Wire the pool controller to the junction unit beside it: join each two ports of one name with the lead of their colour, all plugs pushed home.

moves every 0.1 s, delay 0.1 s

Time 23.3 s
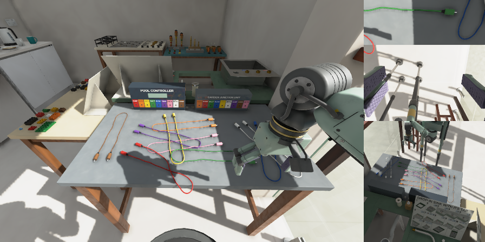C539 R554588305500600500600500497120e581552223

hold
B505499500
B516495501
B531491501
B543487502
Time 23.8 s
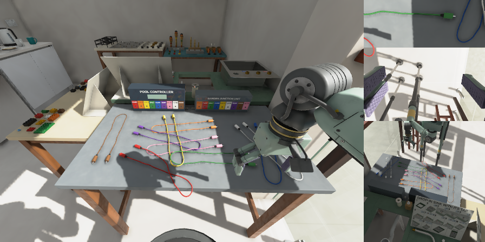C539 R554588305500600500600500497120e581552222

B551485502
B552485502
B547486502
B536489502
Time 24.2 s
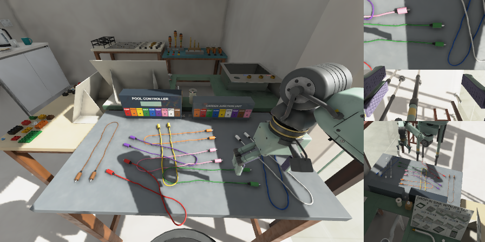C540 R554588305500600500600500497120e580552220

B522493501
hold
hold
hold
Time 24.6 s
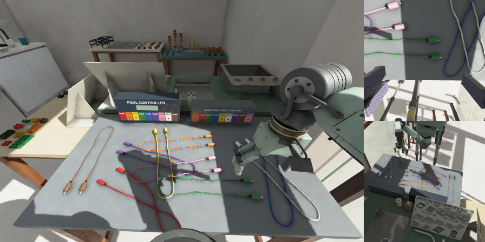C540 R554588305500600500600500497120e581552223

hold
hold
hold
R488500506502503505500
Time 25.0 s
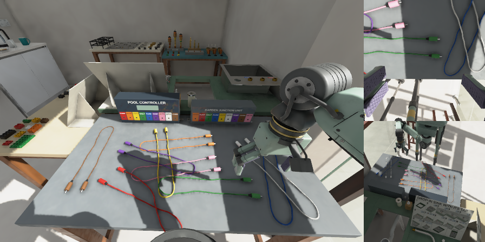C539 R554588305500600500600500497120e581552223

R476500512504506510500
R472498514505507511500
R470496514505508512500e503504506
R461493517504510517500e503502508
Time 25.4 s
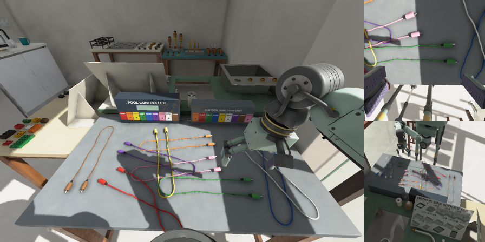C539 R544587310487599506598514489120e583554225

R449488521504514523500e504504510
R443482522502517527500e505506513
R441475521500518530500e505507513
R441468519497519532500e504506513
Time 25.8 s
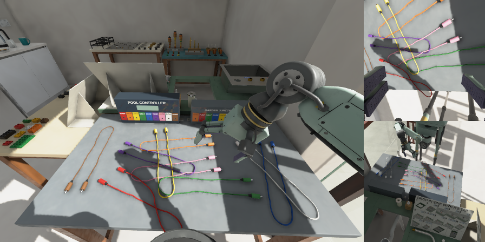C539 R522581319457589516583546469120e584555230

R442462518493519534500e504506513
R446457518489520536500e503504512
R450451518486520538500e502502511
R456447517482519539500
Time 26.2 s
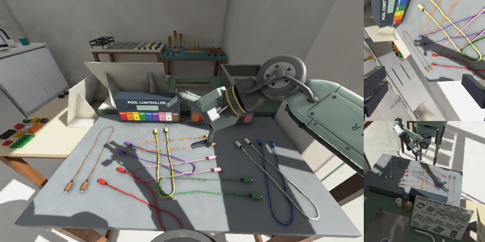C539 R500566326428565524545571445120e585555236

R463446517479518539500
R471446519475517540500e501501510
R479447520473516539500
R487451522471514538500
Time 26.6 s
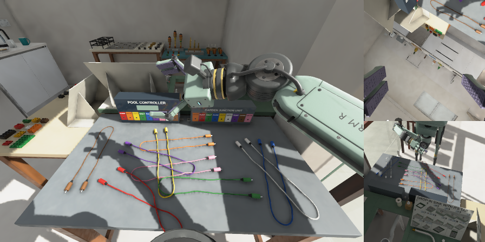C539 R482540335409521534480552417120e585554241

R493454524469513539500
R500459528467512540500
R505466529466511540500
R510474531464510539500
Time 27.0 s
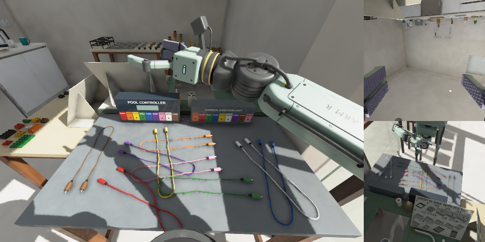C539 R480521346414489550452488413120e585553247

R512482531464508538500
R514491532464508538500
R516501532464509537500
R516510531463509537500e502511520
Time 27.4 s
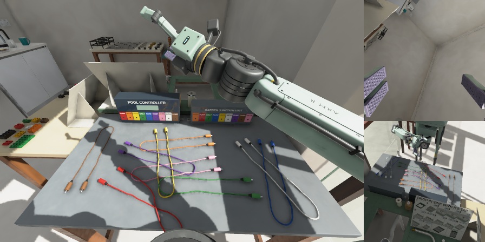C539 R485515360432477570470423445120e585554252

R516518528463509536500e501513523
R515527525462510535500e501513523
R513533520462510534500e498508521
R511540515463512532500e498504517
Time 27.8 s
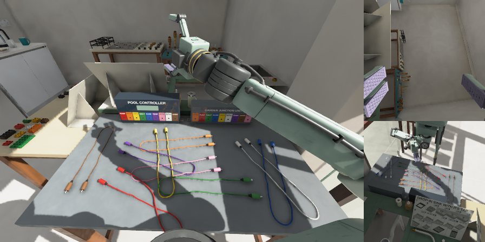C539 R492524372453491588517401499120e586559262

R510546509463513530500e497500514
R508551502463515529500e496495511
R506553495463517527500e495489508
R504556487463518525500e494486506
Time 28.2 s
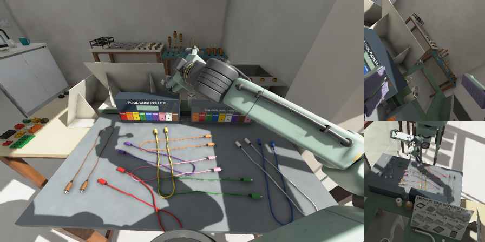C539 R495542375466519592557426536120e585560268

R503554481464519521500e494485506
R503551474465520517500e494483504
R503549467465520514500e493481502
R504544462468520511500e492481501
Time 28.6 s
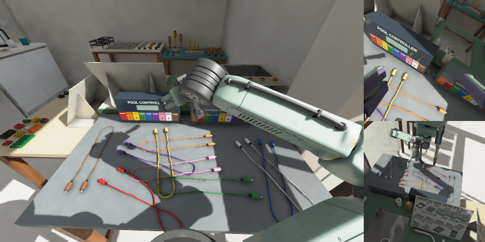C539 R497568365480562576589479540120e583555270

R505538460470520507500e493481500
R506533458472519504500e494490506
R506526461476517501500e496498511
R506518467480514500500e496498509
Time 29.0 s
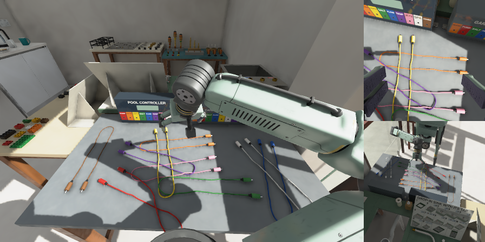C539 R499583349490585552598500520120e580549270

R505511475485510499500e497500509
R505508477488509498500e498504511
R505507480490508497500e498501507
R503504488493504498500e498498503
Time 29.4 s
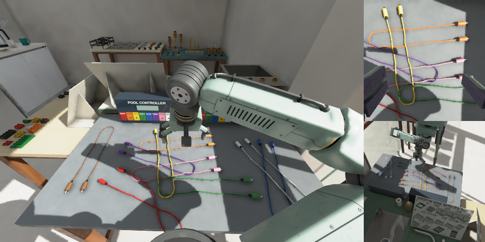C539 R502590335499596529600501499120e580550274

hold
hold
hold
R507502503500500500460
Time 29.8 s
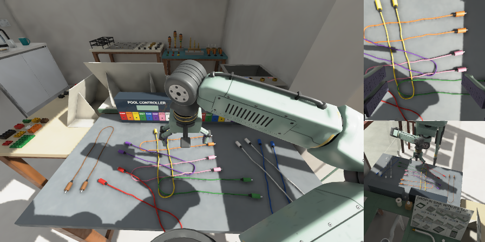C539 R502590333501597525600500497120e579549275

R517503507500499500460
R532506513498497500460
R543509517497494500460e513523483
R549511520496493500460
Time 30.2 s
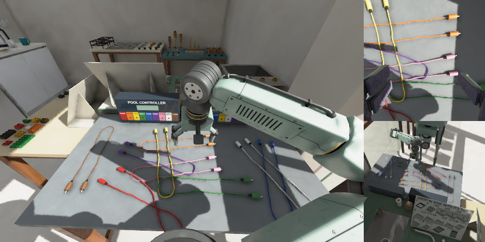C539 R512592337500597523600500501106e582554272

R552512521496492499460
R552512521496492499460e507520491
R552512521496492499462e504515495
R551511521497491499500e503512497
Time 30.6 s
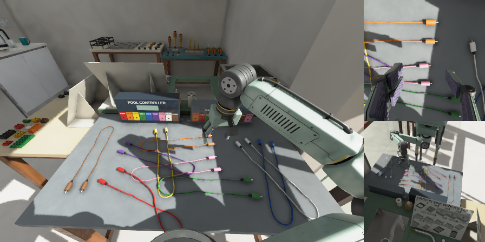C539 R535598346497599516599501513070e586564266

R553512522496491498500e501505500
R552512521496492498500e498492502
R552512521497492498500e498493504
R554511522497491498500e497499512
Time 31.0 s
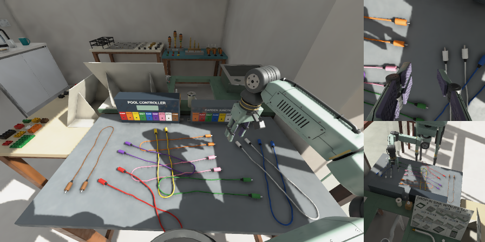C539 R558603355496600509597501526046e587566266

R552512522497491498500e496502518
R544517519497493498500
R532520514498495498500
R519519508
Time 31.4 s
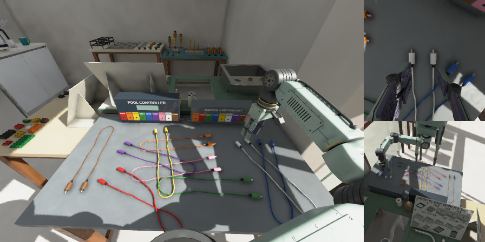C539 R577608363497600504593502536046e585568272

R506514503501499498500
R500508501
hold
hold
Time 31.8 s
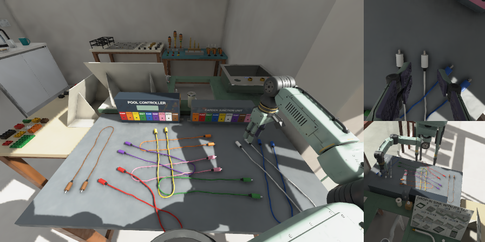C539 R582615365498600503592500538046e585571274

R500499500
hold
hold
R500506500500500500481
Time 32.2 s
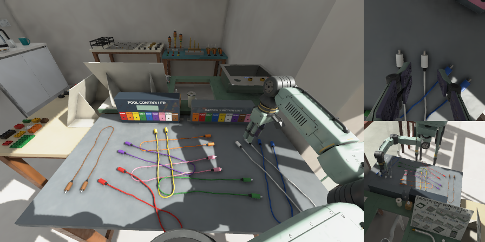C539 R582615365499600503592500538046e585571274

R500512501
R500518501
R500519501500499500500e501507499
R501517500e501504498
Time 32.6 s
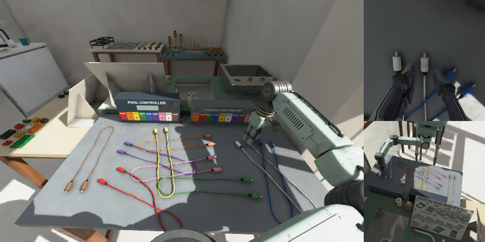C539 R582621365499600503592500539028e586574274

R500513499
R500510500
R500506500
R500503500
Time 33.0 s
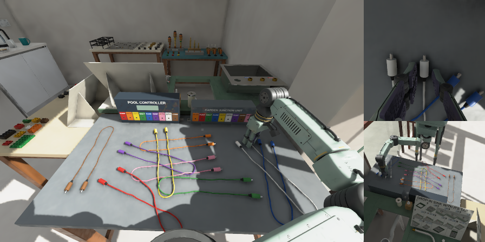C539 R582626365499600503592500539027e586576273

R500503500500500500474
hold
hold
hold
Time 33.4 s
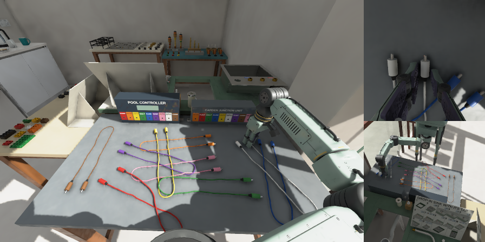C539 R582626365498600503592500539018e586576274

hold
hold
hold
hold
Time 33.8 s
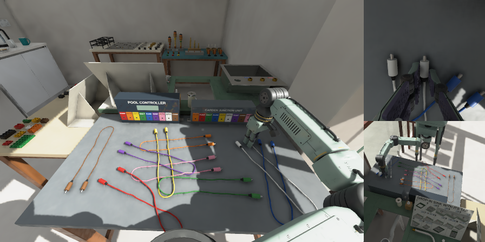C539 R582626365498600503592500539014e586576273

hold
hold
R501494501
R500484501500501500500
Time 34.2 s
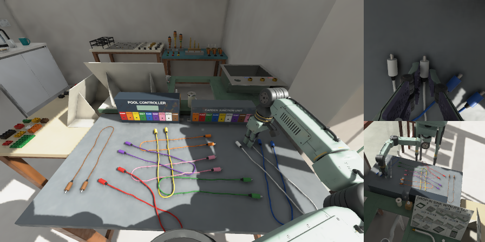C539 R582626365498600503592500539013e586576273

R496469503500504500500
R491460507500509500500e494477510
R481466517500516500500
R471477527500521500500
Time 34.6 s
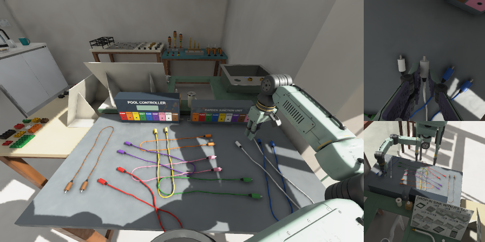C539 R580614366499600503594500533013e585570276

R465492534499521500500
R467504535500519500500
R476516531500513499500e485504528
R487523525501506500500e489507522
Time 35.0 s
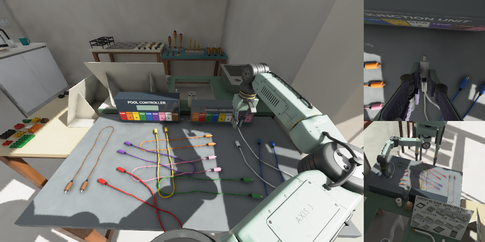C539 R567609380500600503600500503013e578566290

R495521516501502500500
R499514509
R501506504
hold
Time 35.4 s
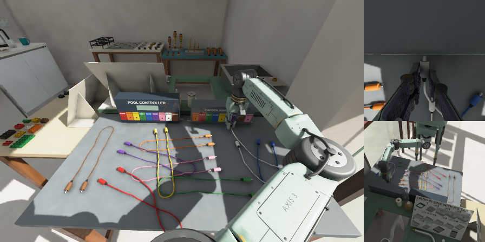C539 R563618388500600503600500497013e574569297

hold
hold
R500499505
R500499510
R500500511
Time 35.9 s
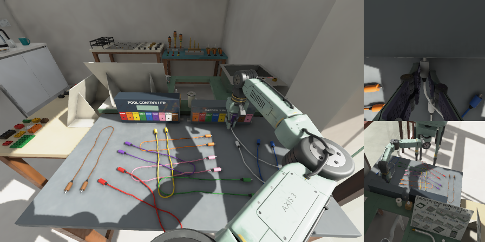C539 R563618389500600503600500497013e574570298

R500500509
R500500509
R500500511501500500500
R500500510502500500500
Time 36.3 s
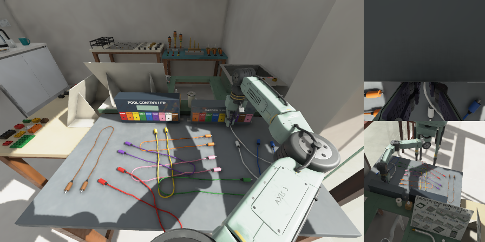C539 R563618393500600503600500497013e571570302

R500500509
R500500507
hold
hold
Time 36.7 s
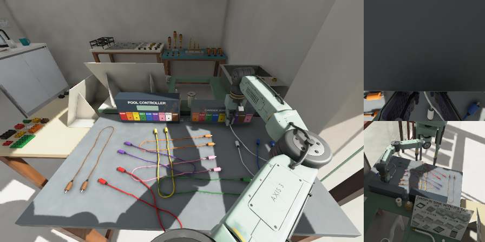C539 R563618395500600502600500498013e569570305

R500500503502500500500
R500500501500500500514
R500500500
hold
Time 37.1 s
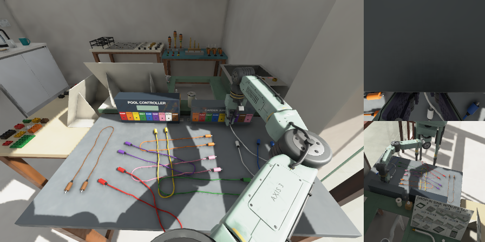C539 R563618395500600501600500498016e569570304

hold
hold
hold
R500499500
R500492497
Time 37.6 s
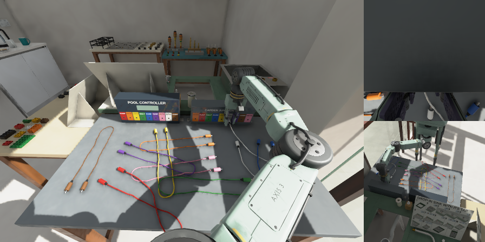C539 R563618394500600502600500498027e569570304

R500484491e504489492
R502478475502501500500e517486473
R504477459505502500519e529490453
R506485447508503500500e534497439
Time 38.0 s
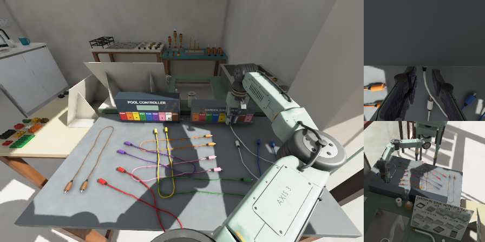C540 R564612389500600503600500497028e573566298

R506494442509503500500e533505429
R505504449508503500500e524509438
R504512459505503500500e516512449
R503516475503501501500
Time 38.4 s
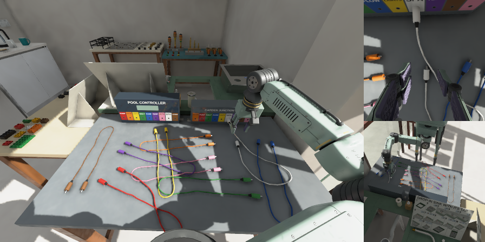C539 R565608369502599515600499493047e586567271

R501514491501500501500
R500509499
hold
R500501500
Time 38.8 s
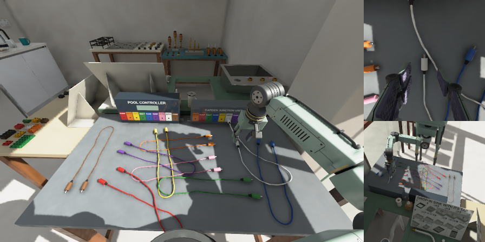C539 R566614360502598520600500491047e588571262

hold
hold
hold
R500506500500500500481
R500512500
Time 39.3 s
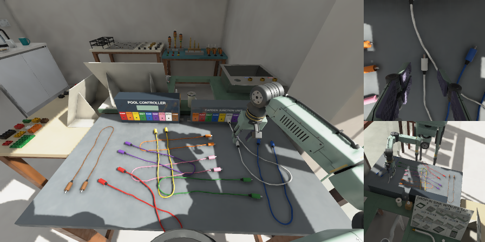C539 R566614360502598519600500491046e588572263

R500517500
R501519500
R500517500e501507498
R500514500e500502500
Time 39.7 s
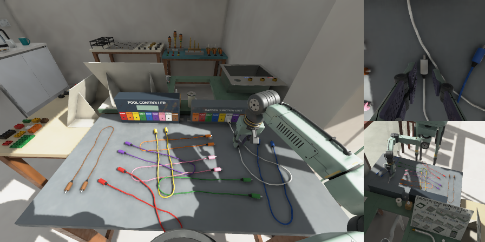C539 R567621360502598519600500491027e589576262

R500509500e500502500
R500505499
R500502500500501500500
hold
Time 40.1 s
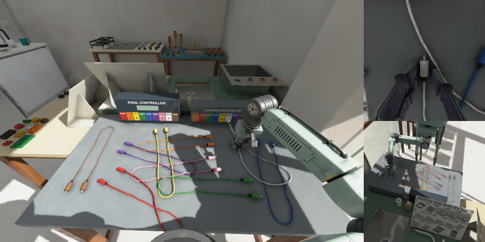C539 R567625360502598519600500491027e589577262

hold
R500503500500500500473
hold
hold
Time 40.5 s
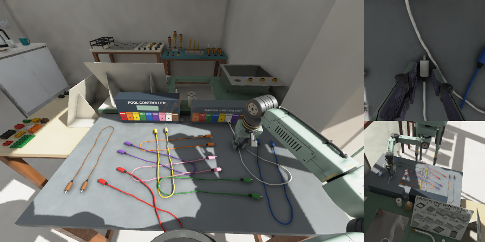C539 R566625360501598519600500491027e589577262

hold
R501502500
hold
hold
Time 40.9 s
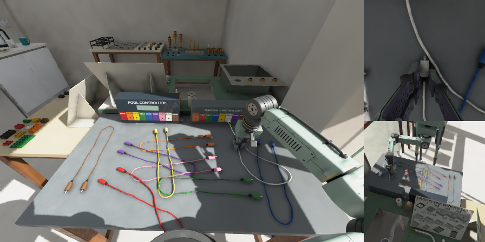C539 R566625360501598519600501491014e589577262

hold
hold
hold
R501492500
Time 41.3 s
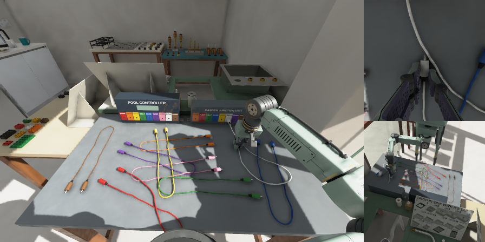C539 R566625360501598519600500491014e589577262

R499481501
R491466503
R480458506500499500500e495476513
R464467510e492476522
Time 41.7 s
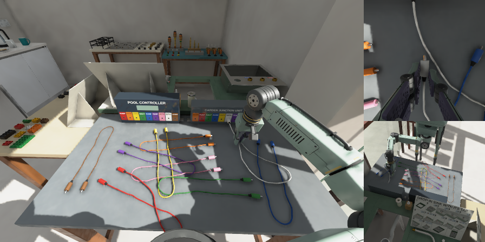C539 R564615361502598519600500491014e588573263

R450481514500498500500e490484530
R443493516e488490535
R441498517500498500500e485490538
R441500517e483493539
